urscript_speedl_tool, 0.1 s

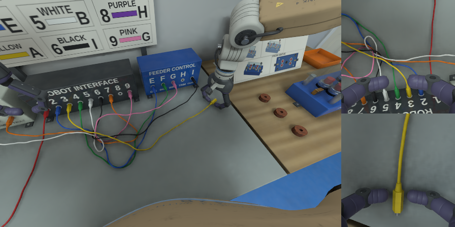R 176 415 362, 0 100 0, -69 0 72, 22, tips 0 -20 129, 0 19 130. L -322 239 179, 0 100 0, -98 0 -17, 22, tips 0 20 130, 0 -19 131. Base. Camera 414, 0 80 60, 100 0 0

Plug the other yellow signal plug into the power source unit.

speedl(in_tool([0.000, 0.000, 0.000, 0.00, 0.00, 0.00]), a=5) # right
rq_move(214) # right
set_thumb([0.000, 0.025, 0.005]) # right
set_index([0.000, -0.024, 0.005]) # right
speedl(in_tool([0.000, 0.000, 0.000, 0.00, 0.00, 0.00]), a=5) # left
rq_move(209) # left
set_thumb([0.000, 0.000, 0.000]) # left
set_index([0.000, 0.000, 0.000]) # left
set_base([0.000, 0.000, 0.00])
